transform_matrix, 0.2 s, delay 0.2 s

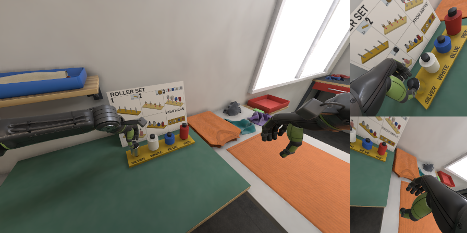R 379 -299 231, -1 0 -100, 100 9 -1, 49, tips 14 15 124, 21 79 125, 4 79 125, -13 80 122, -28 81 110. L 524 190 106, 1 0 -100, -100 2 -1, 35, tips 15 -22 124, 21 -72 125, 4 -72 125, -12 -73 122, -28 -75 109. Base. Head 0 32. Camera 111 0 495, 85 0 -52, 0 -100 0
right matrix: -0.085 0.996 -0.008 0.379 0.996 0.085 0.002 -0.299 0.002 -0.008 -1.000 0.231; gripper: 0.049; thumb: 0.014 0.015 0.124; index: 0.021 0.079 0.125; middle: 0.004 0.079 0.125; ring: -0.013 0.080 0.122; little: -0.028 0.081 0.110
left matrix: -0.021 -1.000 0.009 0.524 -1.000 0.021 -0.004 0.190 0.004 -0.009 -1.000 0.106; gripper: 0.035; thumb: 0.015 -0.022 0.124; index: 0.021 -0.072 0.125; middle: 0.004 -0.072 0.125; ring: -0.012 -0.073 0.122; little: -0.028 -0.075 0.109
base: 0.000 0.000 0.000
head: 0.003 0.550

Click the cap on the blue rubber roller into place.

right gripper: 0.050; thumb: 0.015 0.014 0.124
left matrix: -0.020 -1.000 0.009 0.524 -1.000 0.020 -0.004 0.189 0.003 -0.009 -1.000 0.099; gripper: 0.036; ring: -0.012 -0.072 0.122
head: 0.006 0.551
